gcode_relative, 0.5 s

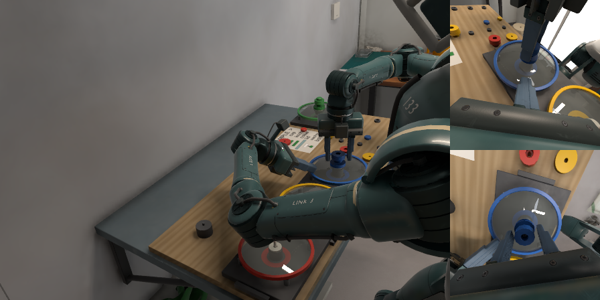R 326 -186 944, 1 0 -100, -89 -45 0, 46. L 382 -131 920, -60 -60 -52, -71 71 -1, 0. Base. Camera 17 674 1478, 56 -68 -48, -81 -58 -12

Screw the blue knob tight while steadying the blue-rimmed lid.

T1 G91 G1 X0.0 Y0.3 Z0.3 A-0.1 B0.0 C59.0 S46.0
